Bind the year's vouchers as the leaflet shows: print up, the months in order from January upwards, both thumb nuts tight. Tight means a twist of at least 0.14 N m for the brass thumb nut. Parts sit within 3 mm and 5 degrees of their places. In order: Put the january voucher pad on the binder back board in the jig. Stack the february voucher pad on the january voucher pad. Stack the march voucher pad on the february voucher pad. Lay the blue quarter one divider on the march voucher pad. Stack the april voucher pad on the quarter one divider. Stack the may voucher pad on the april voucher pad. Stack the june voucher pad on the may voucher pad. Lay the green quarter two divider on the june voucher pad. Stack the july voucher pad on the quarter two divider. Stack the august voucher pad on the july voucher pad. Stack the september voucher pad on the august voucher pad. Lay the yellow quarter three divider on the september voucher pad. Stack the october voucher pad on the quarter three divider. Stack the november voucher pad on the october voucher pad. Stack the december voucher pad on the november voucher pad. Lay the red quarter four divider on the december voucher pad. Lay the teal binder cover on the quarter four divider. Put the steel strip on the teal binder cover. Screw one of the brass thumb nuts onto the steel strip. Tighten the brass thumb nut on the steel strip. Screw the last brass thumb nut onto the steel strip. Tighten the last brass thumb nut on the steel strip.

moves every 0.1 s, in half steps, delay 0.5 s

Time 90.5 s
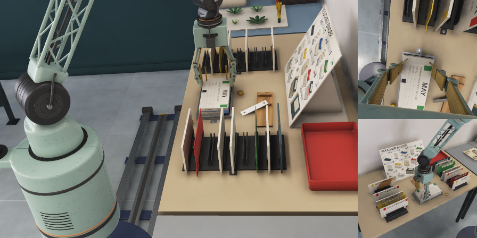C534 R506724635500600500599500488104e450540602

R500500500
hold
hold
hold
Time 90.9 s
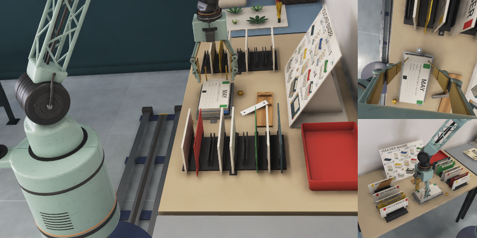C534 R506718635500600500599500488116e447537600

R511492480500500500460
R522480454500500500460
R536466424500502500460
R546458403500502500460
R554454391500502500460
R555452387497500500460
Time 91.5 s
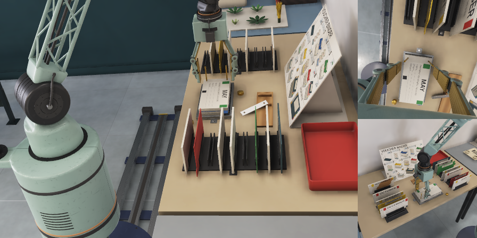C534 R506718635500600500599500488116e447537600

R555454387497500500460
R555456384496502499471
R558462384496502499500
R561470384
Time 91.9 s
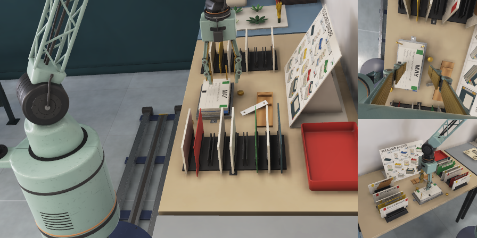C534 R514711619500600501599500487075e447534590

R565480382
R564492384
R552506387
R537520389
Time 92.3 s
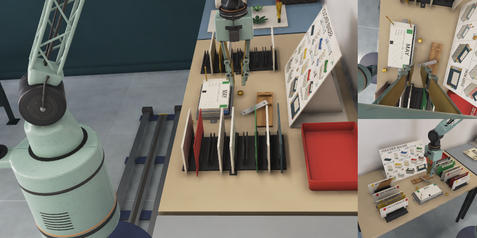C534 R525702596500600502599500486024e447531575

R516534396
R502546405
R494542425
R494532445
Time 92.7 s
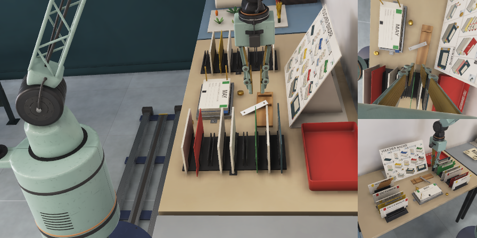C534 R538698572499600502599501486024e451532563

R494518472
hold
hold
hold
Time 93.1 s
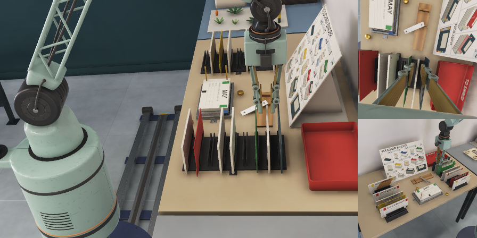C534 R541705552499600502599501486024e458536553

hold
R500500500500500500476
hold
hold
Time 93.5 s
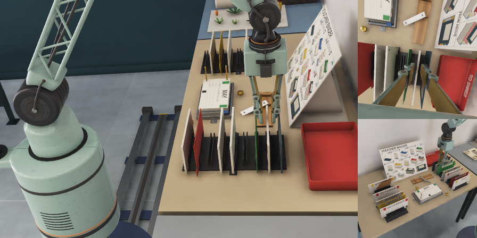C534 R540708546500600501599500486024e460537549

hold
hold
hold
R501496501
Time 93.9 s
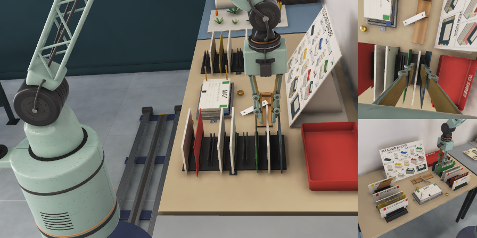C534 R540708547500600500599500486021e459537550

R502476504
R502448510
R503414525
R505394541
R507386551499500501500
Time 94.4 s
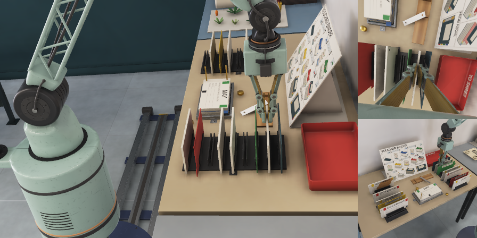C534 R540708546500600500599500486005e459537550

R505398552500502503500
R501430551502512507500
R491462553504526510500
R482490566506546514500
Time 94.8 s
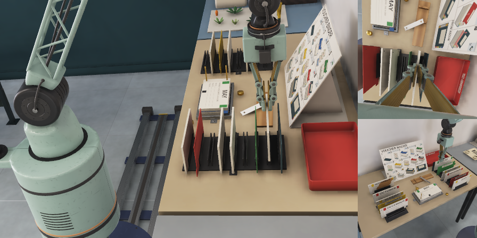C534 R541696550501600500599499486005e454533551

R474500580508560518500
R470510587512566520500
R467510593516570521500
R467508593519572518500
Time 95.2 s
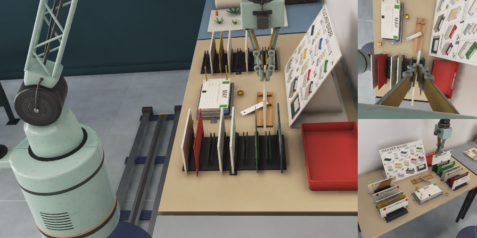C534 R541677560499600500598501480005e444528556

R468508594522574515500
R467508593524572512500
R467506593526572511500
R468506591526572508500
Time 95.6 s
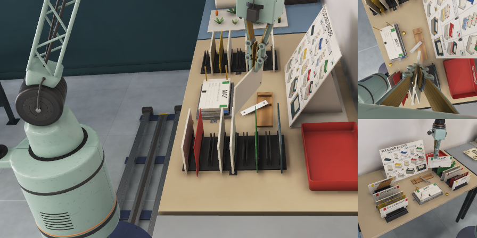C534 R536678577489599507580513442005e446529561

R470510590527570504500
R474522580530562501500
R479540566531550499500
R488564541533530501500
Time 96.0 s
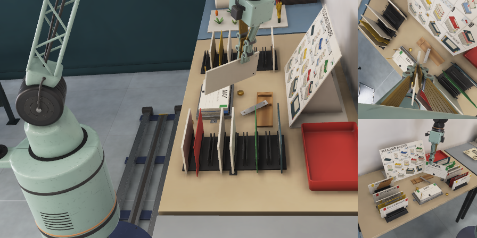C534 R529679596488596526540529413005e445529562

R495584523531514499500
R502584513527504498500
R502570510520502497500
R502552507510500498500
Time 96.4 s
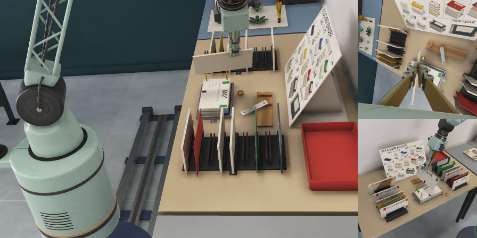C534 R523683614503589545497545411005e438525563

R500542508
R500526506
hold
hold
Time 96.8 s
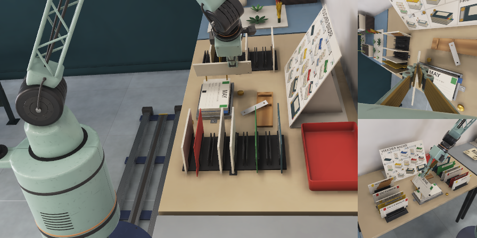C534 R522698619508578562489562422005e449531562

hold
R500500500500500500540
R500500500500500500540
R500502500499500501540
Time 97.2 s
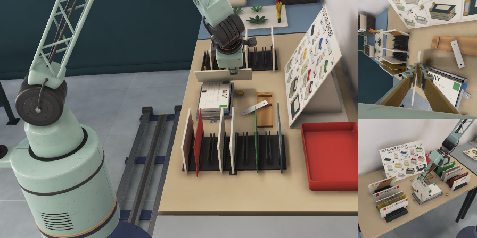C534 R522705621509577564489564424005e459537562

R500502503496500502540
R500508506490500502540
R500516508482500502540
R502528513475500503540
R502536516469500504540
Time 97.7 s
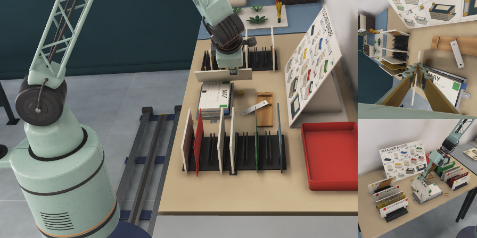C534 R522705621509577564489564424010e458537562

R502542518465500505540
R502544521463500504531
R503540520466500504500
R507528513468500502500
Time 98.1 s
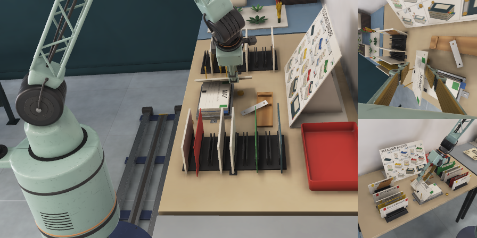C534 R522707621508581558489559420066e458536565

R511520503468500502500
R511516500469498504500
R517520497468498502500
R521518492466498504500
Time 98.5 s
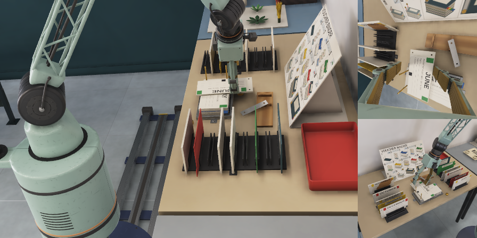C534 R523715625504592539487539409124e458538576

R520512494472498501500
R514508494482498499500
hold
hold
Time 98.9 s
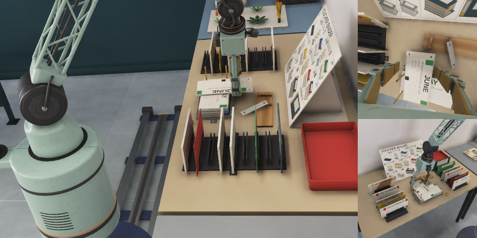C534 R525720626501598519487519403126e459541587

hold
hold
R500500500500500500466
hold
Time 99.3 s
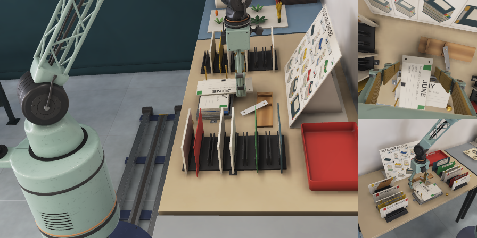C534 R529723625500600501489501401126e462545595

hold
hold
hold
hold
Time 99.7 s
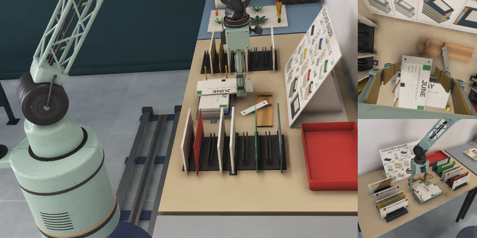C534 R529723625500600500489500401126e462545595

R500498500
R500478497500496500500
R497452492499490501500
R494422486499478501500
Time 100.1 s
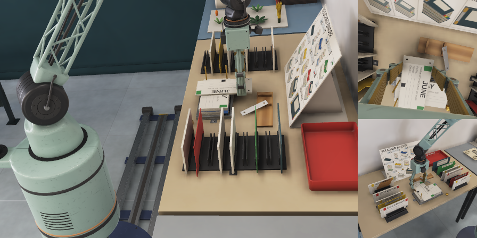C534 R529723625500600500489500401104e462545595

R490410482499464501500
R478430488500448503500
R466462501500434503500
R456492511499424501500
R449498515499418501500
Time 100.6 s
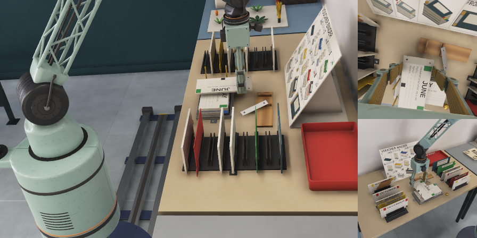C534 R528718624501600500492500400104e459543594

R449504515499418501500
R449504515500420503500
R451502517500420503500
R452502515500424503500
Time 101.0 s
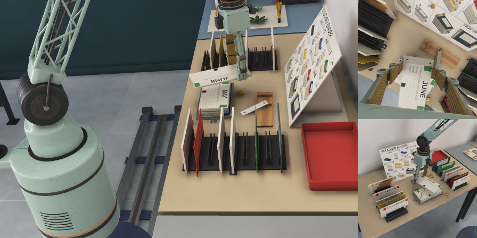C534 R524705622501600501527500404104e449535589

R462502511500438503500
R470500508500454503500
R483498506500468503500
R490498504500480503500
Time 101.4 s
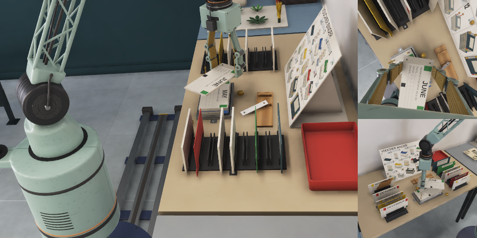C534 R514705625501600500576499435104e443532591

R496500502500490503500
hold
R500500500
hold
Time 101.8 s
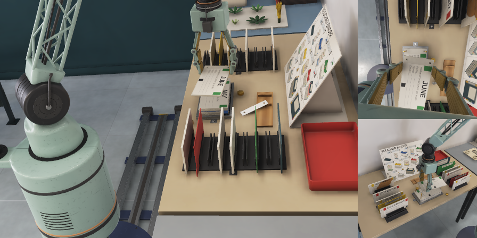C534 R506705628501600500597499477104e438530592

hold
hold
hold
R502500516
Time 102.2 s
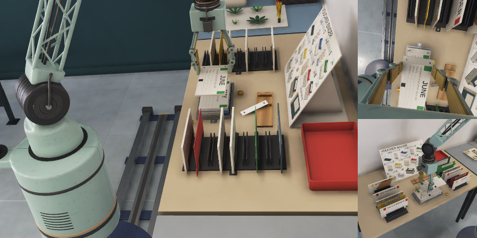C534 R505705628500600500599500486104e438530592

R504500531500498500500
R507500539499496499500
R506500534
R503508520
R502516507
R499524501
R500530500
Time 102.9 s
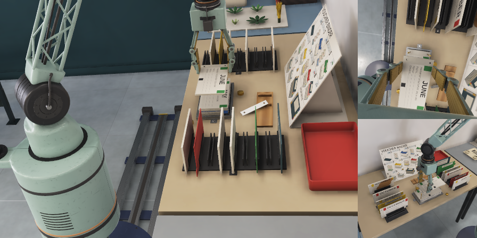C534 R505705631500600500599500486104e439531593

R500548500500500500500
R500564500
R500562500
R500542500
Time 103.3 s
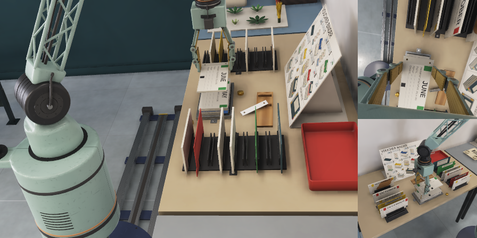C534 R506707636500600499599500488104e440533597

R500518500
hold
hold
R500480500500500500512
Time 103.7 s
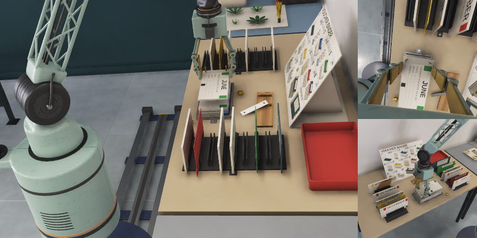C534 R506717636500600500599500488104e446537600

R500462500
R500464500
hold
R500502500
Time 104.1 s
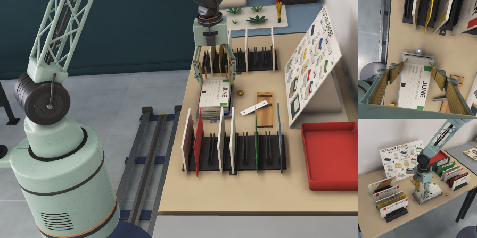C534 R506722636500600500599500488104e449539602

hold
hold
hold
R508492480500500500460
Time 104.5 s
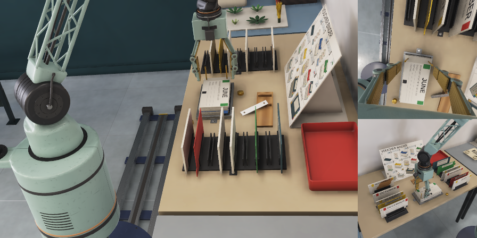C534 R506717636500600500599500488116e446537600

R516482457500500500460
R528468424500500500460
R536460404500502500460
R541456390500502500460
R541458387499502501460
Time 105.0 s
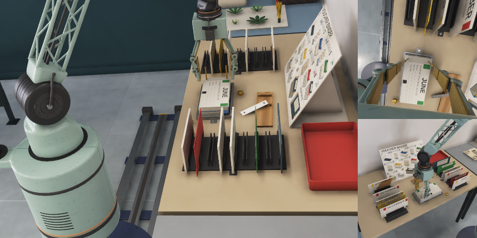C534 R506717636500600500599500488116e446537600

R541456384497502500462
R542458383
R545464383
R550474381
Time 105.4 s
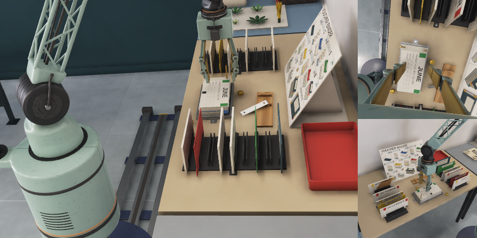C534 R511711622500600501599500488076e445533590

R551484383
R548492383
R537508386
R523522392
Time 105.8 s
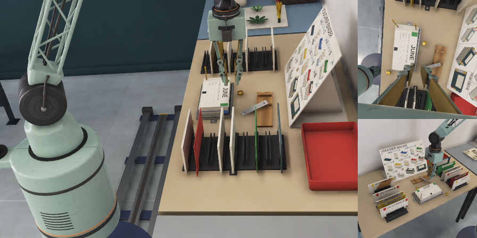C534 R519702599500600502599501487024e444530575

R509536401
R498542410
R493540429
R493532449
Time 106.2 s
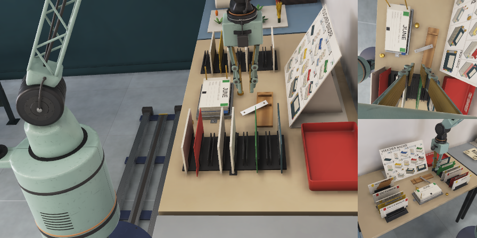C534 R529698575499600503599501487024e447530563

R495518473
hold
hold
hold
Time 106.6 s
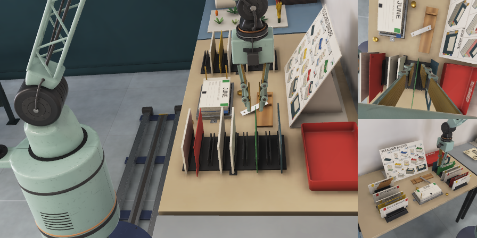C534 R532704555499600502599501486024e453533553

R500502500497500500476
hold
hold
hold
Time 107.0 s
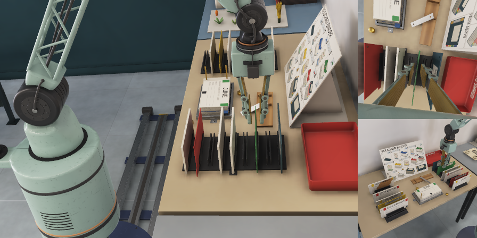C534 R531708548500600501599500486024e455534550

hold
hold
R500496500
R500476503
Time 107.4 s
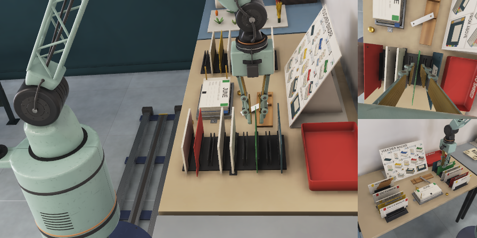C534 R531708548500600500599500486017e455534551

R502450507
R505418524
R508398541
R507390551
R505396552500502503500
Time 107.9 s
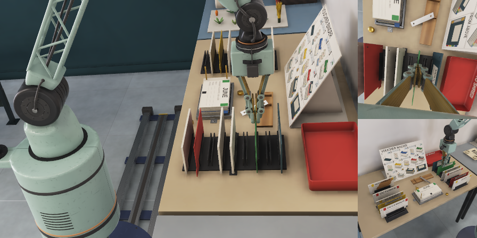C534 R531708548500600500599500486001e454534551

R501424551503512506500
R498456551504524510500
R493488562507542515500
R486502575509558520500
